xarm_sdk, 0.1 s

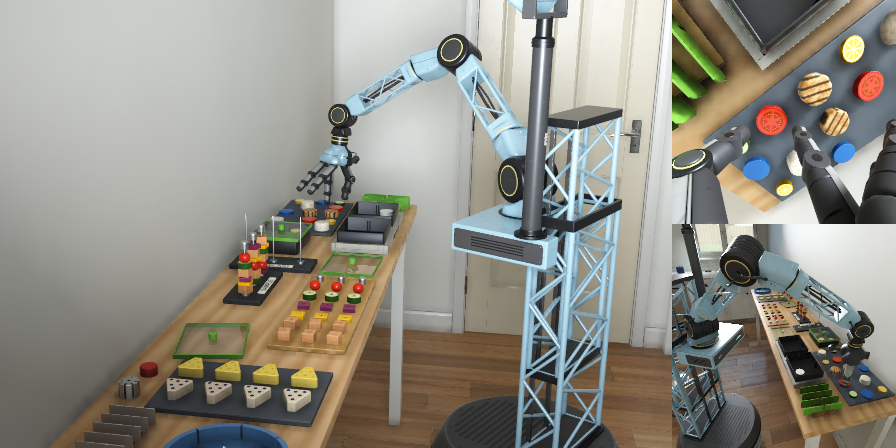R 810 -4 952, 3 16 -99, 18 97 16, 57, tips 0 -58 176, 30 126 155, 0 21 191, -30 126 155. Base. Camera -1099 2315 1688, 61 -75 -27, -77 -63 0
arm.set_servo_cartesian([809.6, -3.9, 952.1, 170.6, 0.1, 169.4])
arm.set_gripper_position(316)
arm.move_thumb(0.0, -58.4, 176.1)
arm.move_index(30.3, 126.2, 155.4)
arm.move_middle(0.0, 21.4, 191.1)
arm.move_ring(-30.3, 126.2, 155.4)
base.move(0.0, 0.0, 0.0)

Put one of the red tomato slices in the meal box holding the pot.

arm.set_servo_cartesian([806.1, -2.8, 933.9, 170.9, -0.2, 169.9])
arm.set_gripper_position(322)
arm.move_thumb(0.0, -59.2, 176.0)
arm.move_index(30.3, 126.0, 155.4)
arm.move_middle(0.0, 24.3, 191.4)
arm.move_ring(-30.3, 126.0, 155.4)
